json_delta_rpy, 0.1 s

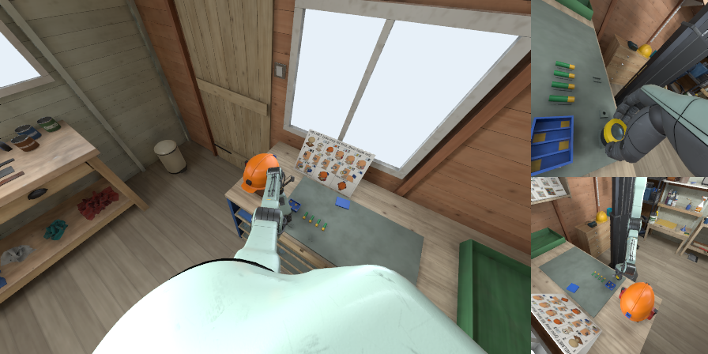R 394 -385 67, 0 0 -100, -94 35 0, 48, tips 20 21 149, 32 87 150, 8 88 150, -14 51 67. Base. Head -36 52. Camera 91 -44 981, 50 -36 -78, -59 -81 0

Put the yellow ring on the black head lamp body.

{"arm": {"position": {"x": 0.6, "y": 0.4, "z": 0.2}, "grip": 0.28}}
